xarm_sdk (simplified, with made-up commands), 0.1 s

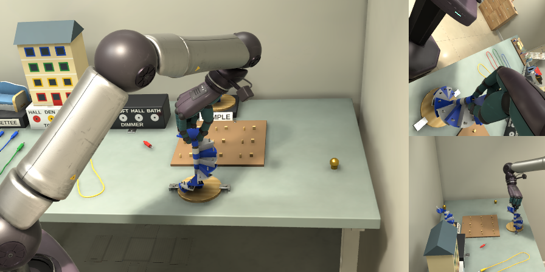R 531 117 945, 5 20 -98, -92 38 3, 2, tips 15 35 124, 16 59 126, 6 44 69, -10 41 61, -21 40 55. Base. Camera -50 -759 1549, 50 71 -50, 79 -61 -8
arm.set_servo_cartesian([531.4, 117.3, 944.7, 178.0, 11.6, -112.9])
arm.set_gripper_position(13)
arm.move_thumb(15.4, 34.9, 123.6)
arm.move_index(15.6, 59.2, 125.7)
arm.move_middle(6.5, 43.7, 68.7)
arm.move_ring(-9.7, 40.7, 60.8)
arm.move_little(-20.9, 39.7, 54.8)
base.move(0.0, 0.0, 0.0)

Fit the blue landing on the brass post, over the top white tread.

arm.set_servo_cartesian([532.0, 117.2, 944.9, 178.1, 11.6, -112.9])
arm.set_gripper_position(4)
arm.move_thumb(15.4, 44.3, 120.5)
arm.move_index(17.5, 47.5, 121.8)
arm.move_middle(6.5, 43.7, 64.8)
arm.move_ring(-9.6, 41.6, 57.1)
arm.move_little(-21.1, 40.6, 52.3)
